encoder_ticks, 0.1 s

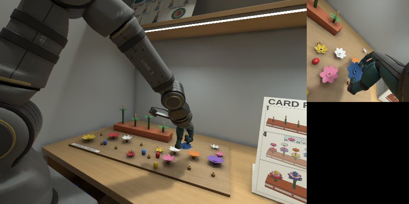R joints 30 16 5 119 41 13 -54, 483 -154 79, 0 -1 -100, 99 -16 0, 26, tips 13 12 91, 13 64 92, 5 37 58. Torso joints 497. Base. Camera -11 -340 314, 83 54 -16, 55 -83 5
2385,2230,2101,3396,2516,2193,1431,26,13,12,91,13,64,92,5,37,58,497,0,0,2048

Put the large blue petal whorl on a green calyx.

2236,2182,2036,3373,2381,2254,1598,11,13,14,91,14,60,91,5,37,58,497,0,0,2048
